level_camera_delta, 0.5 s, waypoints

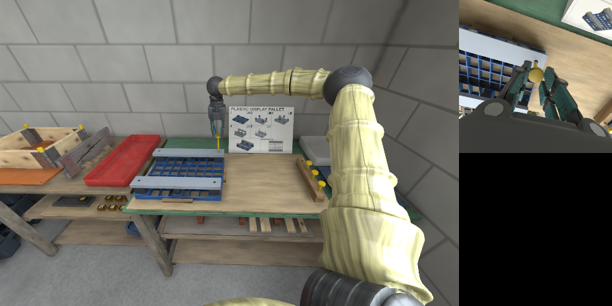R -60 404 768, -1 100 0, 100 1 -3, 26. Base. Head -31 35. Camera 627, 0 57 82, 100 0 0

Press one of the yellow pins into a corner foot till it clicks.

R499528499500500498494 E501500
